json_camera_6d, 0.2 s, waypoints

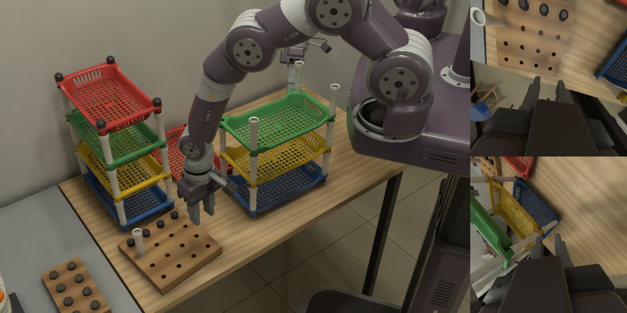R 171 -200 1554, -11 99 4, 15 -3 99, 25. L -79 137 1233, 1 77 64, 72 -45 53, 34. Base. Camera 1037, -2 -77 -64
{"right": {"position": [0.171, -0.200, 1.554], "rotation": [-0.982, -0.118, 0.146, 0.150, -0.027, 0.988], "gripper": 0.025}, "left": {"position": [-0.079, 0.137, 1.233], "rotation": [-0.695, -0.457, 0.555, 0.719, -0.452, 0.528], "gripper": 0.034}, "base": [0.000, 0.000, 0.000]}

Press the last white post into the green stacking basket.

{"right": {"position": [0.165, -0.198, 1.553], "rotation": [-0.982, -0.112, 0.149, 0.154, -0.030, 0.988], "gripper": 0.025}, "left": {"position": [-0.085, 0.141, 1.233], "rotation": [-0.695, -0.455, 0.557, 0.718, -0.457, 0.524], "gripper": 0.034}, "base": [0.038, 0.028, -0.009]}
